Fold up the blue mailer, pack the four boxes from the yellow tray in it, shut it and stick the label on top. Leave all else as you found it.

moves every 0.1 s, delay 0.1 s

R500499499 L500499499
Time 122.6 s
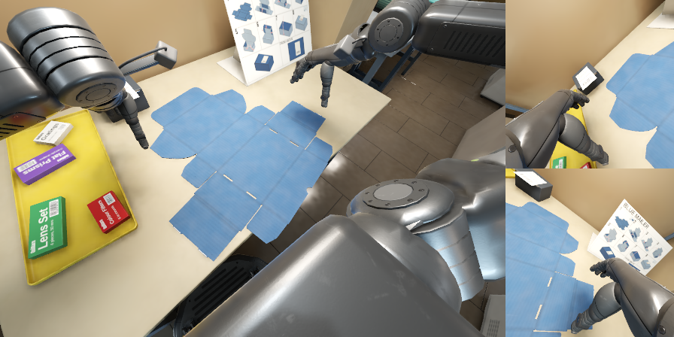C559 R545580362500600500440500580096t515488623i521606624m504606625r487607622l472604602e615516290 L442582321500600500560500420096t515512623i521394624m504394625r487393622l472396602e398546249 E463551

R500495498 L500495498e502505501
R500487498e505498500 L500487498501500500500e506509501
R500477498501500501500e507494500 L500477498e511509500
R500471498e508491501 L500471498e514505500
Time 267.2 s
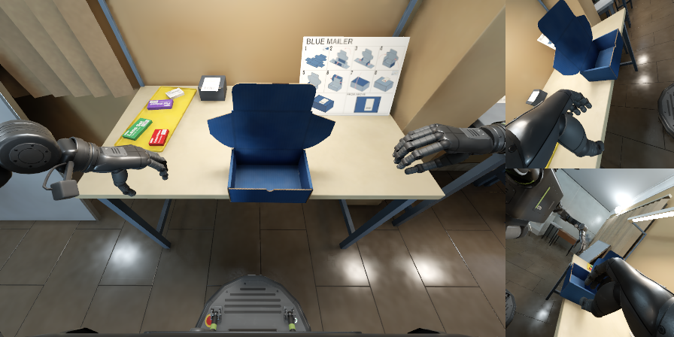C553 R589588317443582499418443508024t515527625i521566625m504566626r487567622l473569609e629584247 L432604314500600500423500436068t515495624i521412625m504412625r487412622l473412610e363557240 E500549

hold
B501503499
B503510495
B506520490
B510531484
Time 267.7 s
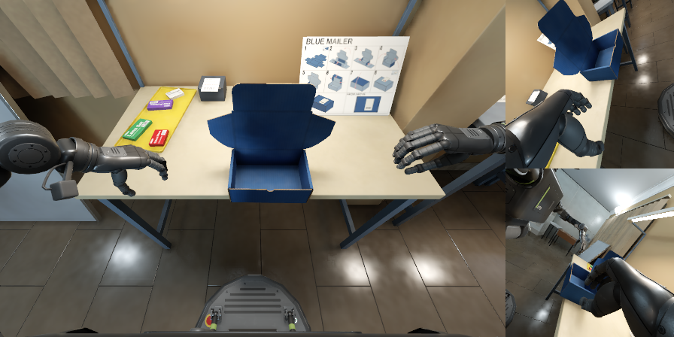C553 R589588317442582499418443508024t515527625i521566625m504566626r487567622l473569609e626585247 L431604314500600500423500436068t515495624i521412625m504412625r487412622l473412610e360557242 E500549

B514541480
R496499502 B517549476
B519555473
B520559470
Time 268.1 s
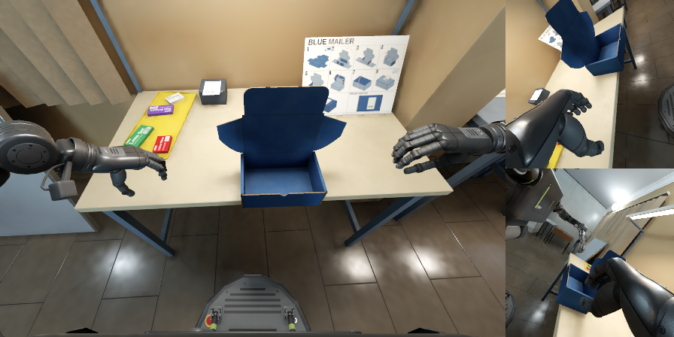C553 R589588317443582499418443508024t515527625i521566625m504566626r487567622l473569609e625585247 L431604314500600500424500436068t515495624i521412625m504412625r487412622l473412610e360557243 E500549

B521562469
B522563469
B521561469
B520557471
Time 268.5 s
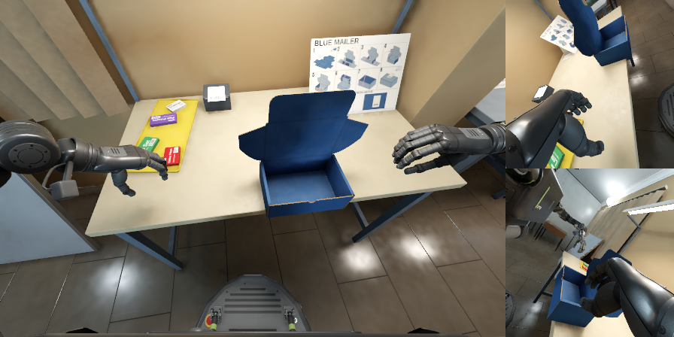C553 R589588317443582499418443508024t515527625i521566625m504566626r487567622l473569609e626585247 L432604314500600500423500436068t515495624i521412625m504412625r487412622l473412610e360557243 E500549

B518553473
B516547477
B513538481
B509529485
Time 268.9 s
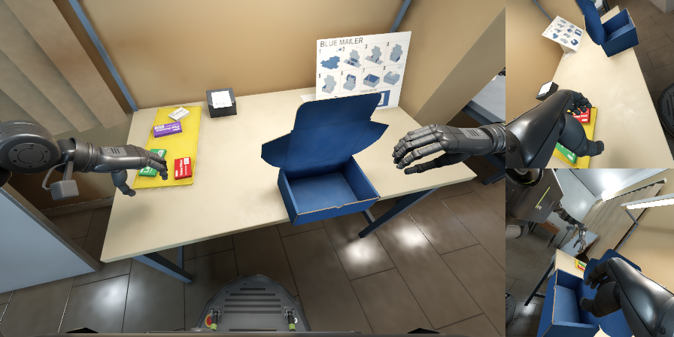C553 R589588317443582499418443508024t515527625i521566625m504566626r487567622l473569609e629585247 L432605314500600500423500436068t515495624i521412625m504412625r487412622l473412610e364557240 E500549

B506519490
hold
hold
hold
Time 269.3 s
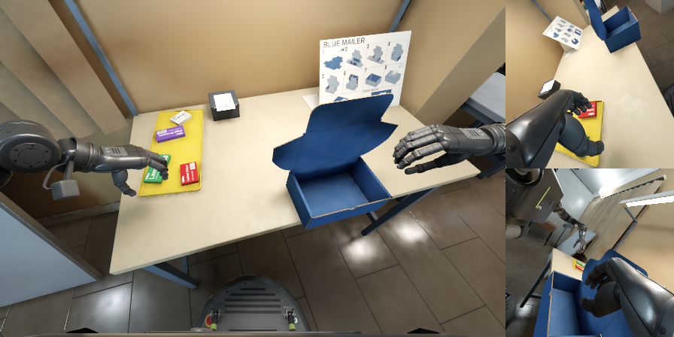C553 R590588317443582499418443508024t515527625i521566625m504566626r487567622l473569609e630585247 L432605314500600500423500436068t515495624i521412625m504412625r487412622l473412610e365557240 E500549

hold
hold
hold
hold
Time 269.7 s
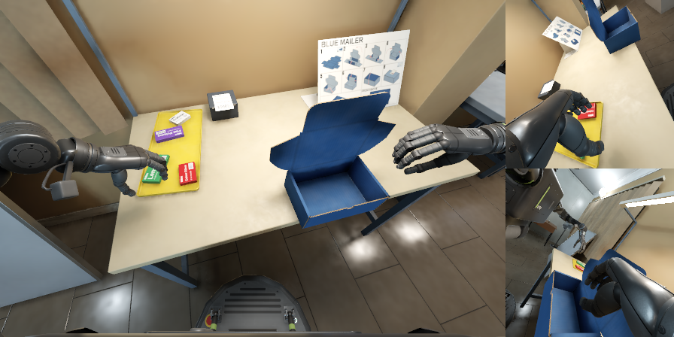C553 R589588317443582499418443508024t515527625i521566625m504566626r487567622l473569609e628585247 L432604314500600500423500436068t515495624i521412625m504412625r487412622l473412610e363557240 E500549

hold
hold
L491506519500510500500
L482513538500519500500
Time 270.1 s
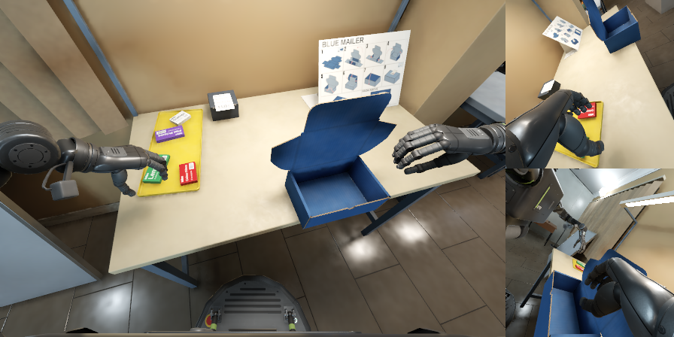C553 R589588317443582499418443508024t515527625i521566625m504566626r487567622l473569609e628585247 L431604315500600500423500436068t515495624i521412625m504412625r487412622l473412610e363558242 E500549

L478517550500525500500
L478517550500526500500
L478517549500526500500
L478517548501526500500
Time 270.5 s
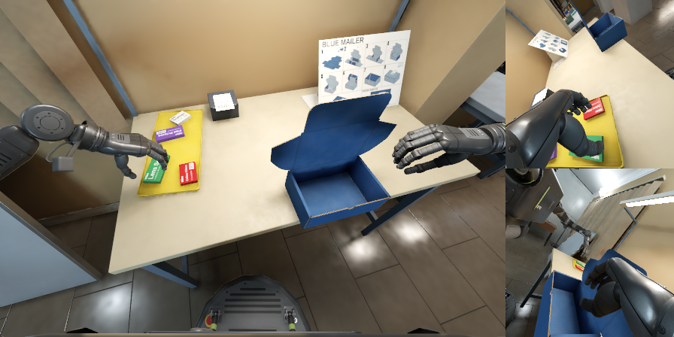C553 R589588317443582499418443508024t515527625i521566625m504566626r487567622l473569609e629585247 L424610331500600500408500461068t515495624i521412625m504412625r487412622l473412610e369568255 E500549

L479516546501525501500
L480515544501523501500
L486510530501516501500
L493504514
